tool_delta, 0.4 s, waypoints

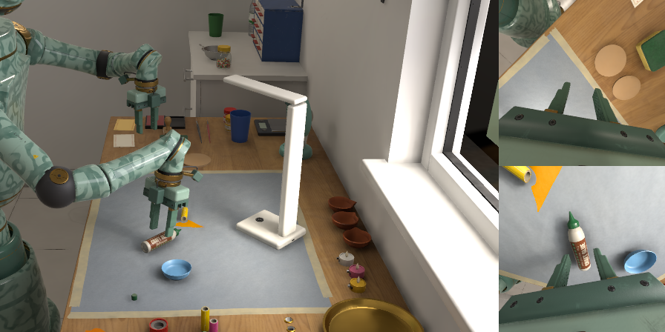R -179 831 1420, -11 99 -13, 78 1 -63, 44. L -273 729 1839, -1 100 1, 69 0 72, 44. Camera 880, 2 42 91, 100 -5 0

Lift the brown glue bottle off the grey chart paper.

R506498531500500501499 L500500500
